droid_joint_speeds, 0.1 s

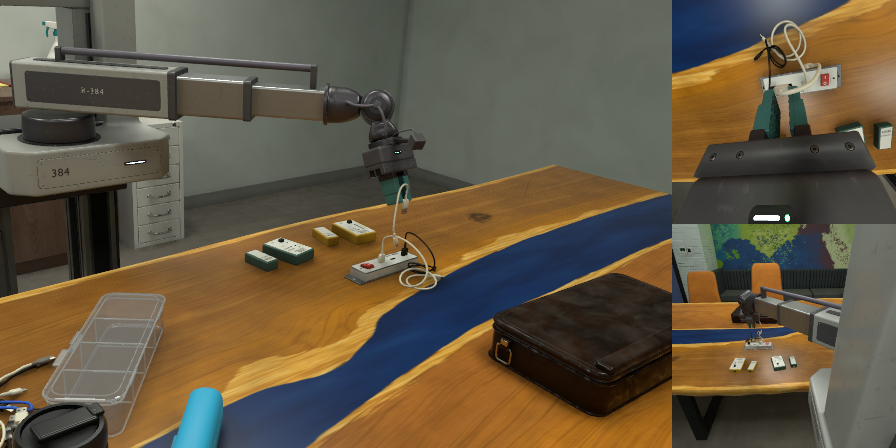R joints -44 127 127 -18 -72 47, 598 454 153, 43 0 -90, 0 -100 0, 14. Torso joints 609. Base. Camera 1450 -521 545, -68 65 -33, 67 74 6

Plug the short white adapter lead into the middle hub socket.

[0.00, 0.000, 0.000, 0.00, 0.00, 0.00, 1.00, 0.000, 0.000, 0.000, 0.00]
